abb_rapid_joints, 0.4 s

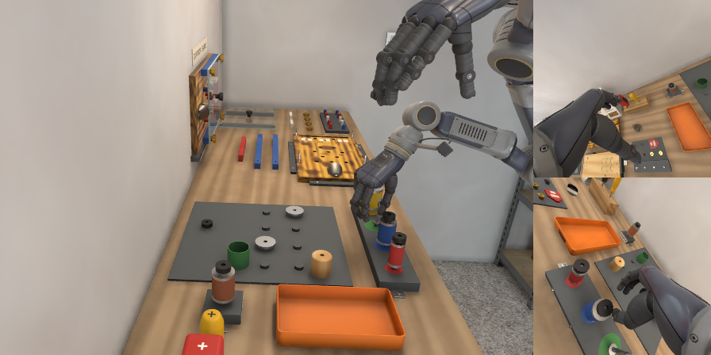R joints 23 -17 -4 122 20 -75 -34, 357 -224 101, 0 0 -100, 97 25 0, 36, tips 14 23 124, 24 74 125, 6 74 125, -10 40 66, -22 39 59. L joints -59 92 53 97 -74 -97 -33, 506 105 459, 0 0 -100, -100 0 0, 96, tips 15 12 123, 21 -106 124, 4 -106 125, -13 -107 122, -28 -104 102. Torso joints 736. Base. Camera 821 569 574, -24 -88 -41, -97 24 4
T_ROB_R: MoveAbsJ [22.9,-16.9,-3.6,122.5,19.6,-74.7,-34.3], vmax, fine, tool0;
T_ROB_R: g_MoveTo 35.8;
T_ROB_R: Set_thumb [13.8,23.5,123.8];
T_ROB_R: Set_index [23.8,74.2,125.1];
T_ROB_R: Set_middle [6.2,74.3,125.0];
T_ROB_R: Set_ring [-9.9,39.7,66.1];
T_ROB_R: Set_little [-21.6,39.3,59.1];
T_ROB_L: MoveAbsJ [-58.7,92.4,52.6,97.0,-74.5,-96.8,-32.6], vmax, fine, tool0;
T_ROB_L: g_MoveTo 96.0;
T_ROB_L: Set_thumb [15.1,12.0,123.1];
T_ROB_L: Set_index [21.1,-105.7,124.2];
T_ROB_L: Set_middle [4.0,-106.2,125.3];
T_ROB_L: Set_ring [-12.5,-106.9,121.5];
T_ROB_L: Set_little [-28.1,-104.4,102.2];
Set_torso [735.5];
Set_base [0.0,0.0,0.0];

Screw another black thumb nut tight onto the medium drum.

T_ROB_R: MoveAbsJ [21.2,-16.5,3.9,122.5,33.0,-86.3,-56.9], vmax, fine, tool0;
T_ROB_R: g_MoveTo 39.5;
T_ROB_R: Set_thumb [14.8,19.5,123.8];
T_ROB_R: Set_ring [-10.0,39.7,66.2];
T_ROB_R: Set_little [-21.5,39.3,59.1];
T_ROB_L: MoveAbsJ [-58.5,92.4,52.7,96.6,-74.4,-96.6,-32.5], vmax, fine, tool0;
Set_base [-0.2,0.1,0.0];
